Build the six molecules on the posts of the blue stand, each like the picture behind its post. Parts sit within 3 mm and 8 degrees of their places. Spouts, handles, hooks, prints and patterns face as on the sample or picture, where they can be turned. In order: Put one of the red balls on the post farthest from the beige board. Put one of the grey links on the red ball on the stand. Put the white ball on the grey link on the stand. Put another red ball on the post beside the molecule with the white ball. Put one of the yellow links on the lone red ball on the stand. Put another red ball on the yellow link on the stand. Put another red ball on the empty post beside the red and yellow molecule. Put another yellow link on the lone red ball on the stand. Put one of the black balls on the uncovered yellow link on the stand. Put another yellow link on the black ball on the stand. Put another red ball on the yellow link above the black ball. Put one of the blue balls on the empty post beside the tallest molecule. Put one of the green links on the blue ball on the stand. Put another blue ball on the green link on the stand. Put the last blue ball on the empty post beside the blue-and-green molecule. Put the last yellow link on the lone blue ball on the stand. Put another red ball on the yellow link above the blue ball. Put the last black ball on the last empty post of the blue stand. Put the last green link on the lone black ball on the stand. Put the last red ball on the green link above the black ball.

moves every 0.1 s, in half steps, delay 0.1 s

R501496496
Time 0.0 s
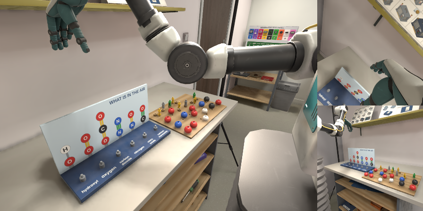C528 R439514368500600500413500549096t515488623i521606624m504606625r487607622l472604602e516524360

R500500503500502503500
R497504513499506504500
R491510532499514507500
R487514549500522513500
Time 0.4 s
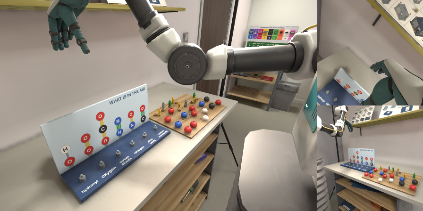C528 R439515370498600500414499551096t515488623i521606624m504606625r487607622l472604602e516525361

R485522566499528517500
R485528579500534521500
R486528588502536523500
R489530593502536525500
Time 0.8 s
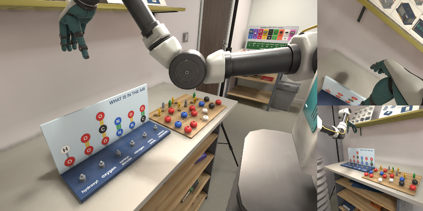C528 R435520383487599501426490567096t515488623i521606624m504606625r487607622l472604602e518529365

R493528594502536525500
R498528595502534525500
R503526595505534525500
R508528599506534526500
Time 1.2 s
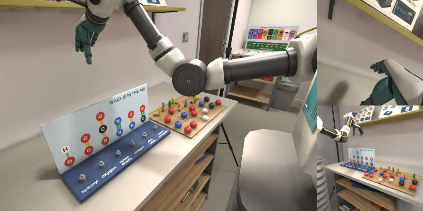C528 R433526403471596507446478582096t515488623i521606624m504606625r487607622l472604602e521537371

R511526598508534528500
R516526598509532529500
R523524599512532529500
R528524600514530530500
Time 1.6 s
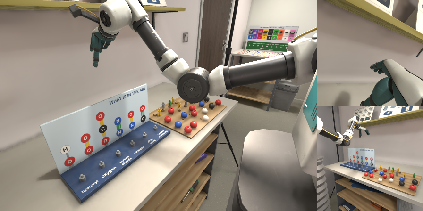C528 R435531423457588519471466589096t515488623i521606624m504606625r487607622l472604602e526545377

R532520598514528530500
R536520599515526531500
R543516597518526531500
R547514596521522531500
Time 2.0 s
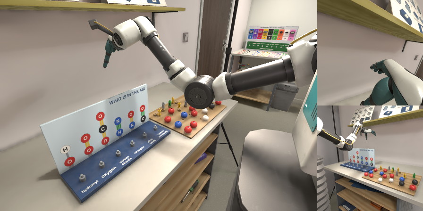C528 R441535444445575536496454589096t515488623i521606624m504606625r487607622l472604602e533554383

R551510594522520532500
R557510593524516534500
R562510590527512533500
R567508588528508532500
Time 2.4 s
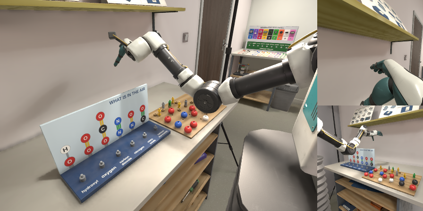C528 R450538463437556553518443580096t515488623i521606624m504606625r487607622l472604602e543562389

R571506587529502530500
R575506585531496532500
R579512583530490526500
R583520584530482517500
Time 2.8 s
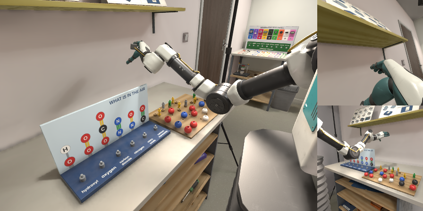C528 R462538479429534562530434570096t515488623i521606624m504606625r487607622l472604602e557568398

R589526584527476505500
R590536582525474492500
R591538575521476481500
R589542571519478472500
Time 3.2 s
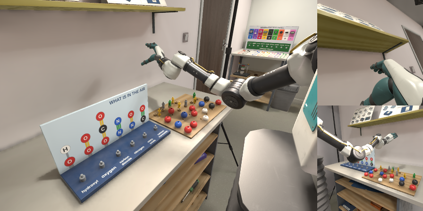C528 R480545498418519554521422559096t515488623i521606624m504606625r487607622l472604602e576568408

R593540566516482466500
R596536563516484463500
R589528550512486468500
R572518535508488472500
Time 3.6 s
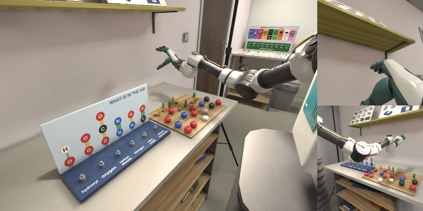C528 R496553509417530547499415553096t515488623i521606624m504606625r487607622l472604602e592562416

R557512522503490479500
R553508519501490480500
R562512516498486477500
R579520515495482472500
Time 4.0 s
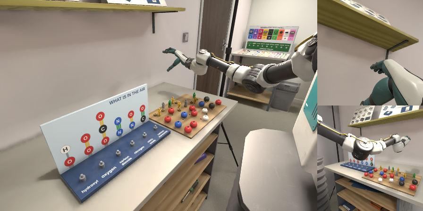C528 R510558516420543541479415548096t515488623i521606624m504606625r487607622l472604602e600557420

R587528509488480468500
R579532499479480469500
R566536490472484471500
R554536486471490473500
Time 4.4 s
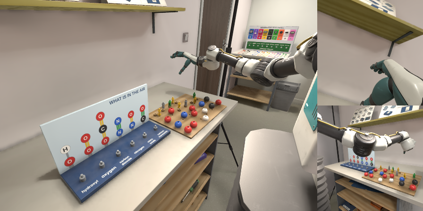C528 R526565518426562526457427552096t515488623i521606624m504606625r487607622l472604602e609550422

R548538483469494471500
R545536481467498471500
R547536482467502471500
R544534482467506471500
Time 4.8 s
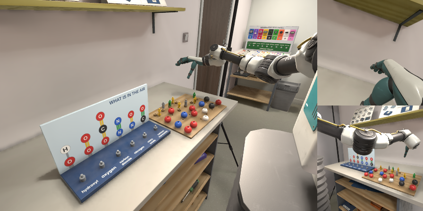C528 R536574515438578508443449564096t515488623i521606624m504606625r487607622l472604602e613547423

R542534481469510471500
R538532480471514473500
R539530478472516471500
R538526480474518472500
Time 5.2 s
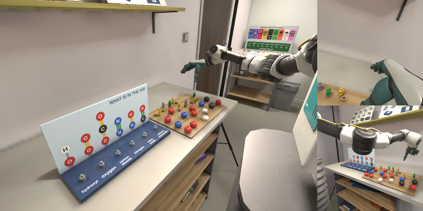C528 R545582511454589494441474576096t515488623i521606624m504606625r487607622l472604602e615547423

R537524479475522471500
R537524479478524471500
R535520477482528472500
R534518479485528471500
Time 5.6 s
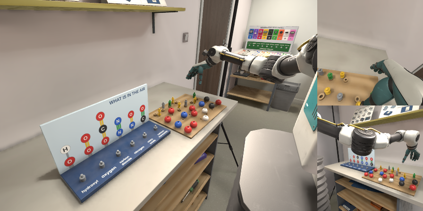C528 R553588508470594485450498587096t515488623i521606624m504606625r487607622l472604602e617547422

R532514478489532472500
R531512479491532474500
R531506479495534475500
R530502481498536477500
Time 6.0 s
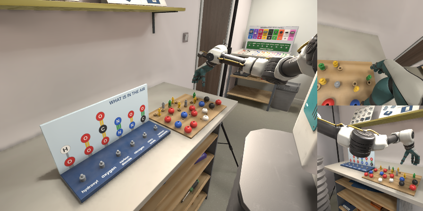C528 R560591504484597482471512595096t515488623i521606624m504606625r487607622l472604602e619549421

R527498481503538479500
R526496482506538481500
R523492483510538482500
R521488481513536485500
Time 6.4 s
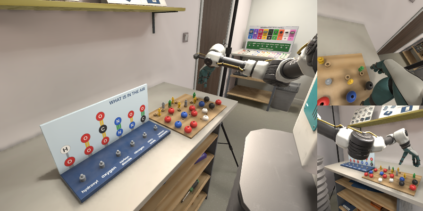C528 R565592501494599487497512599096t515488623i521606624m504606625r487607622l472604602e620551419

R517486483515532489500
R514486486514526493500
R509488489510520495500
R508488491508514497500
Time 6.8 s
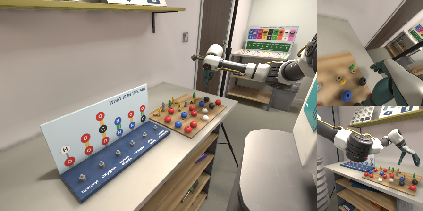C528 R569590499499600497518503598096t515488623i521606624m504606625r487607622l472604602e621553418

R504492495504508498500
R503494497
R500496497
hold
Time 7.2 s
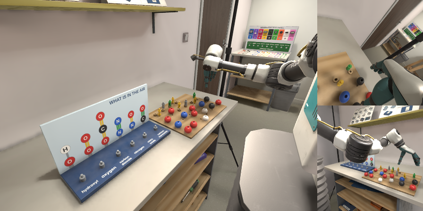C528 R569589499500600500523500597096t515488623i521606624m504606625r487607622l472604602e621554418

hold
hold
hold
R500494494
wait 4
Rr500499500
Ri501500500m501500500r500480501l501492504
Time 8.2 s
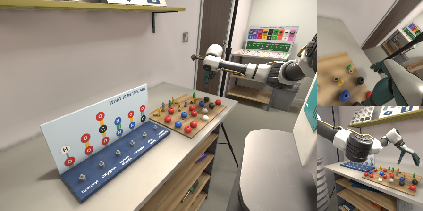C528 R569589498500600500523500597096t515488623i521606624m504606625r487607622l472604602e622553418

Ri502500500m502500500r501448487l503463506
Rr502437457l507439486
Ri502500500r502457447l506445457
Rr502485460l504473453
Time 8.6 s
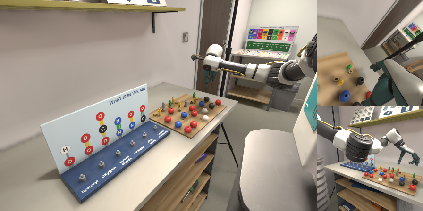C528 R569589498500600500523500597096t515488623i523606624m506606625r489545595l476553601e622553418

Rr501498486l501496471
Rr500500498l500501491
Rr500500497l501500497 B499501501
Rr500500498 B495507510
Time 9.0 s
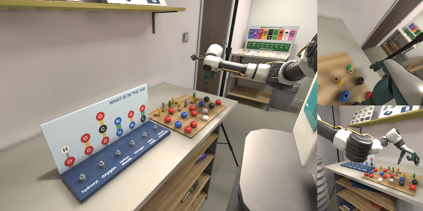C528 R569589498500600500523500597096t515488623i524605624m506606625r490540570l479539561e622553418

Rr500500498l500500499 B488518525
Rr500500498 B481529540
B476535548
B476534547
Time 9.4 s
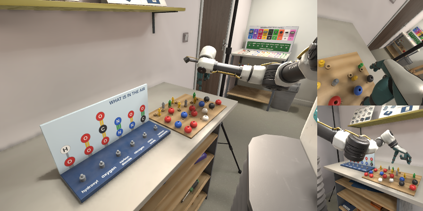C528 R554589488500600499515501599096t515488623i524605624m506606625r490540567l479539560e616553413

B480528539
B488517524
hold
hold
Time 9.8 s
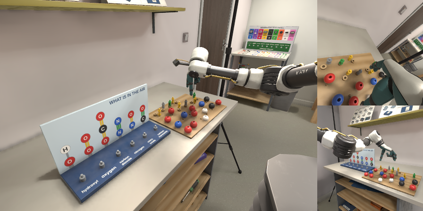C528 R540588470500600500506500600096t515488623i524605624m506606625r490540566l479539560e605553401

hold
hold
hold
hold
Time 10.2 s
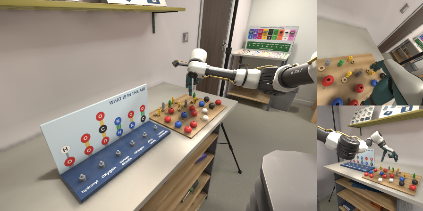C528 R539589473500600499506501600096t515488623i524605624m506606625r490540566l479539560e605553402

hold
hold
hold
hold
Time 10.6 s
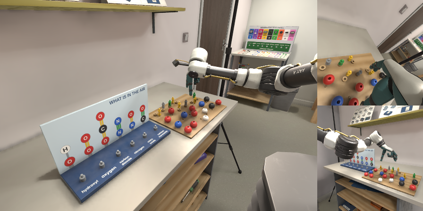C528 R539588472500600500506500600096t515488623i524605624m506606625r490540566l479539560e605553402

hold
R504502492500502500500t500511501i500485501m500488500
R508510488502506499500
R511518485502514499500t500513501i500487500m500488500
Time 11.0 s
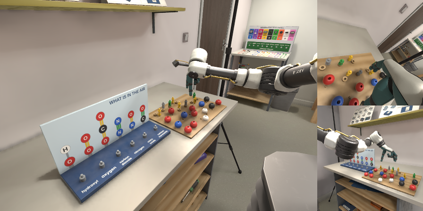C528 R540589472500600500507500600090t515493624i524597626m506600625r490540566l479539560e606553402

R512524483500522500500t500512500i500490500m500488500
R512528483500530500500t500513500i500490500m500488500
R512530483500534500500t500511500i500495500m500489500
R512528483500538500500t500504500i500496500m500495500
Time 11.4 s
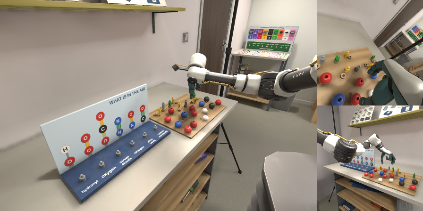C528 R542594469500600500519500598064t515507624i524584626m506587625r490540566l479539560e604557399

R512528483500538500500t500499500i500499500m501500500
R512528483500538500500t500506500i500495500m500497500l500500499
R512528483500534500500t500502500i500499500m500498500l501500500
R513526484500528500500t500509499i500495499m500494499r500501499l500500499
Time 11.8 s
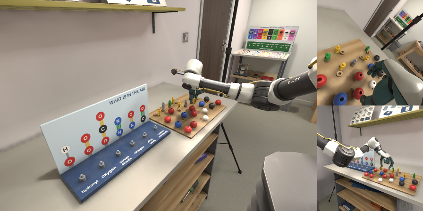C528 R544601466500600500546500589052t515513625i524579626m506581625r490540566l479539559e598565395

R511524485502522499500t500499500i500501500m501500500r500501500l500500501
R510520487502516499500m500501500
R508518488500510500500r500500501
hold
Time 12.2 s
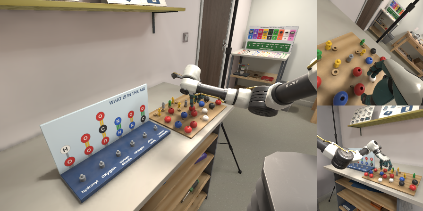C528 R546606464500600501558500581050t515514624i524579625m506580625r490541566l479539560e595569392

hold
R500496497
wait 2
R500512497
R499530496
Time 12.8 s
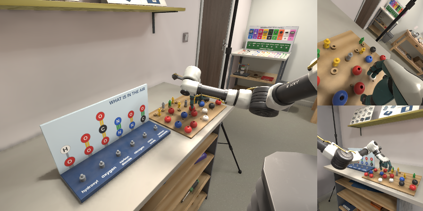C528 R547607463500600500559500581052t515514624i524580625m506580625r490540566l479539560e595569392

R501546494
R500548497
R500544497
R500536497
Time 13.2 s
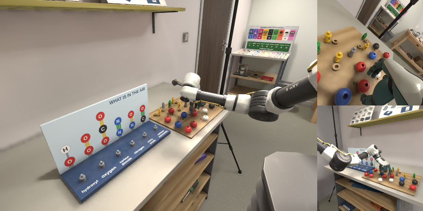C528 R547616463500600500559500581052t515514624i524580625m506580625r490540566l479539560e594572389

R500526497
R500516497
hold
hold
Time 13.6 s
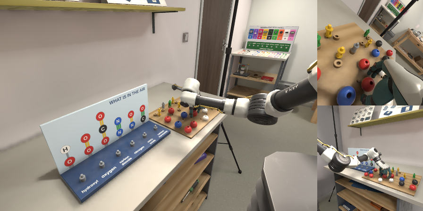C528 R547621463500600500559500581052t515514624i524580625m506580625r490540566l479539560e592575387

hold
Rt500507500i500494500m500494500
Rt500513500i500488500m500488500
Ri500488500m500488500
Rt500502500i500498500m500499500l500500499
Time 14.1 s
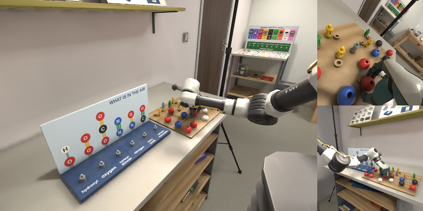C528 R547621463500600500559500581036t515522625i524572626m506572625r490540566l479539560e592575387

Rt501512497i499495498m500496498r500500498l500500498
Rt502524493i498490497m500490496r500500497l501500497
R502494499t503530490i498485496m500485495
R502484499r500500497l501501497
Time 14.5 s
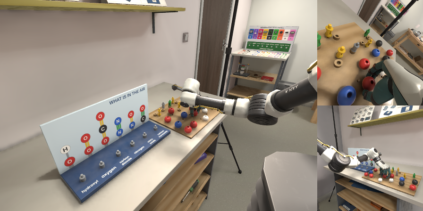C528 R547621463500600500559500581030t515525624i523570625m506571625r490540564l479539558e592575387

R499470496t503528490i498484496m499485495r500500497
R493460488l501500498
R485456479499498498500r500500497l500500498
R467458457499492498500l500500498
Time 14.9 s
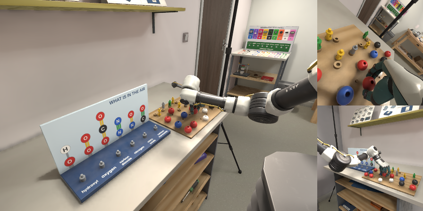C528 R546617462500600500559500581029t515526624i523569625m506570625r490540561l479540555e593574388

R449462435500482500500
R434468420500472500500t502528490r500501497l500501498
R426474413500464500500
R425478419500462500500
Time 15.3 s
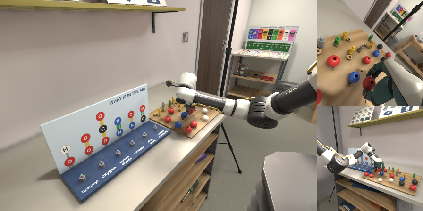C528 R536610450500600500547500588029t515526624i523570625m506570625r490541558l479540553e591577385

R429484423500460500500
R436488431500460500500r499501499l500501499
R438490434500458500500
R442490439500458500500
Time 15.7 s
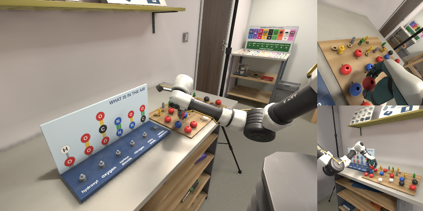C528 R522608436501600500522500597029t515526624i523569625m506570625r490542557l478541551e585584375

R442490442498458501500
R444492445498460501500
R447494448500460500500
R447496448500460500500
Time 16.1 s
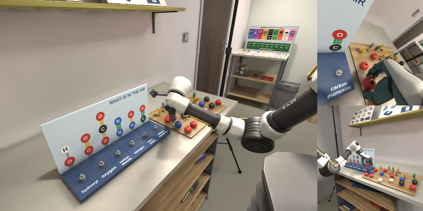C528 R511606425500600500495500600029t515526624i523569625m506570625r490542556l478542551e580588367

R448496449500458500500
R448494449498458501500
R449494451498460501500
R449494451500460503500
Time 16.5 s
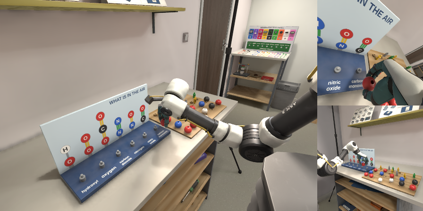C528 R501606415501600500467500594029t515526624i523569625m506570625r490542556l478542551e575590359

R451496453501460502500
R449496451500458500500
R449496451500458500500
R451496453500458500500
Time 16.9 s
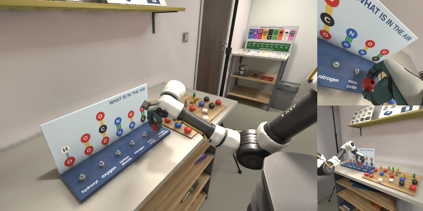C528 R492606407501600500446500584029t515526624i523569625m506570625r490542556l478542551e570591353

R451496453498460501500
R448496452498460501500
R448496452498460501500
R447498451500458500500
